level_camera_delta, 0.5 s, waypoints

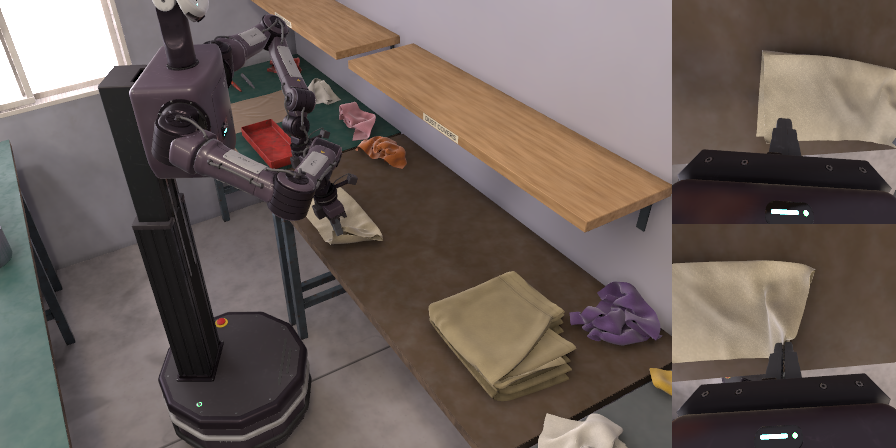R -70 1117 1480, 19 98 7, 45 -2 -89, 2. L -147 1110 1716, 17 98 -12, 43 -18 -88, 0. Base. Camera 1176, -4 59 80, 100 7 0

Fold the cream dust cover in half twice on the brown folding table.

R499496502499501499498 L500500500 B500500500
